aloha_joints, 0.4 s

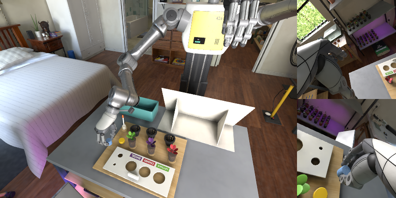R joints 31 44 -36 79 22 -63 60, 728 -442 72, 0 0 -100, 90 -44 0, 20, tips 16 34 134, 26 69 135, 6 69 135, -11 43 65. L joints 103 35 -62 95 71 -97 79, 675 -35 573, 0 0 -100, -100 0 0, 104, tips 9 10 133, 25 -112 135, 6 -113 135, -11 -113 131. Torso joints 917. Base. Camera 1154 -154 681, -78 -17 -60, -21 98 0
[1.799, 0.607, -1.088, 1.651, 1.247, -1.696, 1.373, 1.00, 0.009, 0.010, 0.133, 0.025, -0.112, 0.135, 0.006, -0.113, 0.135, -0.011, -0.113, 0.131, 0.547, 0.773, -0.629, 1.378, 0.389, -1.106, 1.051, 0.19, 0.016, 0.034, 0.134, 0.026, 0.069, 0.135, 0.006, 0.069, 0.135, -0.011, 0.043, 0.065, 0.917, 0.000, 0.000, 0.000]

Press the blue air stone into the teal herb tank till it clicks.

[1.800, 0.607, -1.088, 1.651, 1.247, -1.696, 1.373, 1.00, 0.009, 0.010, 0.133, 0.025, -0.112, 0.135, 0.006, -0.113, 0.135, -0.011, -0.113, 0.131, 0.482, 0.868, -0.558, 1.744, 0.379, -1.429, 1.225, 0.05, 0.019, 0.063, 0.123, 0.024, 0.055, 0.131, 0.006, 0.054, 0.129, -0.011, 0.045, 0.061, 0.916, 0.000, 0.000, 0.000]
